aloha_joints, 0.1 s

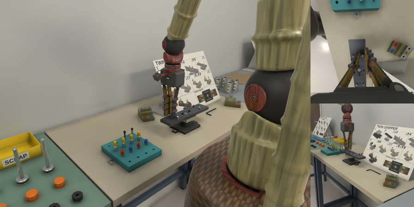R joints 32 8 37 100 0 34 68, 453 -259 97, 1 0 -100, 98 -18 1, 17. Torso joints 262. Camera -35 507 504, 55 -74 -38, -80 -60 1
[0.553, 0.145, 0.646, 1.745, 0.005, 0.597, 1.191, 0.13, 0.262]

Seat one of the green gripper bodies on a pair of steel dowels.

[0.546, 0.133, 0.620, 1.730, 0.000, 0.643, 1.167, 0.43, 0.263]
